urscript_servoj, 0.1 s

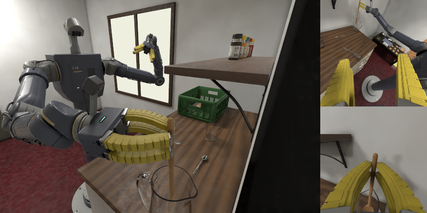R joints 71 24 -34 47 -99 29 -38, 991 -290 356, 92 40 2, 40 -90 -21, 10. L joints 49 55 24 132 -98 121 -2, 343 315 457, 39 -80 -45, -70 -58 43, 110. Camera 1106 -471 502, -57 73 -37, 79 62 0
servoj([1.2436, 0.4110, -0.5940, 0.8182, -1.7265, 0.4981, -0.6717]) # right
rq_move(232) # right
servoj([0.8560, 0.9518, 0.4233, 2.3051, -1.7142, 2.1167, -0.0281]) # left
rq_move(0) # left

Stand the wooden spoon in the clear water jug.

servoj([1.1961, 0.3838, -0.5350, 0.7641, -1.6253, 0.4970, -0.8197]) # right
rq_move(252) # right
